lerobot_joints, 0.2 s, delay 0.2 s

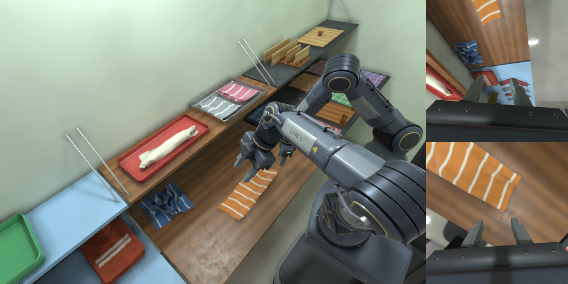R joints -48 59 -41 115 55 22 -68, 413 -69 137, 11 9 -99, 62 -79 0, 53. L joints -46 -12 -26 121 -51 72 -78, 354 293 432, 31 32 -90, -90 41 -16, 50. Torso joints 590. Base. Camera 50 659 1013, 55 -48 -69, -72 -69 -10
{"right_j1.pos": -48.3, "right_j2.pos": 59.3, "right_j3.pos": -40.7, "right_j4.pos": 115.3, "right_j5.pos": 54.9, "right_j6.pos": 21.9, "right_j7.pos": -67.7, "right_grip.pos": 48, "left_j1.pos": -46.1, "left_j2.pos": -11.6, "left_j3.pos": -26.2, "left_j4.pos": 120.6, "left_j5.pos": -51.1, "left_j6.pos": 72.5, "left_j7.pos": -78.2, "left_grip.pos": 46, "t1.pos": 590.3, "forward.pos": 0.0, "left.pos": 0.0, "turn_left.pos": 0.0}

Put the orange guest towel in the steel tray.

{"right_j1.pos": -48.5, "right_j2.pos": 59.2, "right_j3.pos": -40.8, "right_j4.pos": 115.4, "right_j5.pos": 54.9, "right_j6.pos": 22.0, "right_j7.pos": -67.7, "right_grip.pos": 48, "left_j1.pos": -27.8, "left_j2.pos": 1.9, "left_j3.pos": -9.7, "left_j4.pos": 119.7, "left_j5.pos": -48.7, "left_j6.pos": 66.2, "left_j7.pos": -82.2, "left_grip.pos": 46, "t1.pos": 589.6, "forward.pos": 0.0, "left.pos": 0.2, "turn_left.pos": 0.0}
